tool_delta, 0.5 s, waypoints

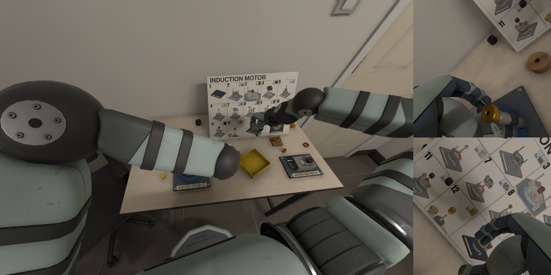R 214 449 412, 0 100 0, -14 0 99, 40, tips 13 13 105, 20 66 106, 6 66 105, -8 34 55. L -25 456 262, -1 100 -1, 44 0 -90, 28, tips 13 -19 105, 20 -60 106, 6 -59 106, -8 -34 55. Base. Head -16 51. Camera 562, 0 78 63, 100 0 0

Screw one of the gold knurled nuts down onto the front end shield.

R500500500500500500499t500500500i500500500m500500500r500500500 L500500500500500500477t499495500i500509500m500508500r500500500 B500500500
